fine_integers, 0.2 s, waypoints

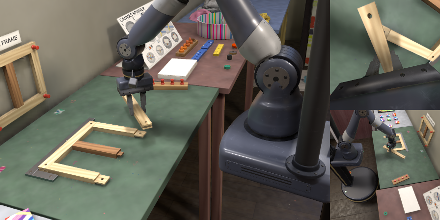R 496 65 70, 0 0 -100, 62 78 0, 31. Base. Camera -142 884 615, 48 -74 -47, -85 -52 -5
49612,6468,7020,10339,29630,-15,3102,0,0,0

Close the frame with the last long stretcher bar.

46815,11921,6961,13542,28411,-29,43,0,0,0
